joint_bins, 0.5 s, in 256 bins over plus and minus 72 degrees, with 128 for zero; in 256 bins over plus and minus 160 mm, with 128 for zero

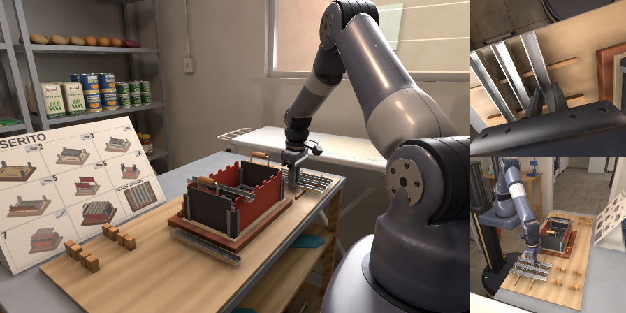R joints 44 57 72 0 50 -45, 442 -371 35, 1 0 -100, -1 100 0, 22. Torso joints 535. Base. Camera 77 462 427, 56 -77 -31, -81 -59 -1

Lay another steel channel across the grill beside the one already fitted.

127 113 128 128 143 129 0 128 128 128 128
